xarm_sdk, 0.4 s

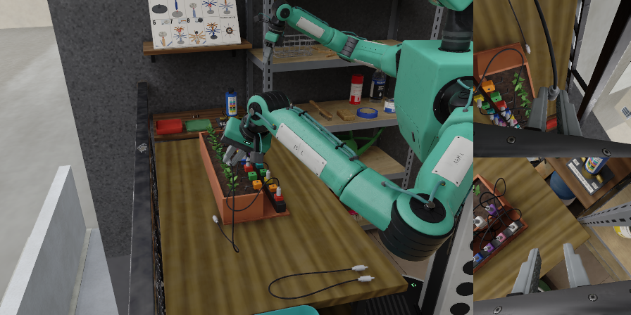R 589 -523 1204, 29 -11 -95, -21 -98 5, 30. L 652 261 1120, 47 -37 -80, 88 13 45, 12. Base. Camera 535 1141 1569, 10 -89 -45, -99 -10 -2
right.set_servo_cartesian([588.7, -523.3, 1204.1, 177.2, -17.7, -11.1])
right.set_gripper_position(228)
left.set_servo_cartesian([652.2, 261.3, 1120.3, 150.4, 23.0, 85.8])
left.set_gripper_position(93)
base.move(0.0, 0.0, 0.0)

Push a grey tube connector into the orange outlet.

right.set_servo_cartesian([588.7, -523.3, 1204.0, 177.1, -17.7, -11.1])
left.set_servo_cartesian([629.4, 266.8, 1225.2, 146.9, 11.9, 73.2])
left.set_gripper_position(0)
base.move(-0.1, 0.0, 0.0)
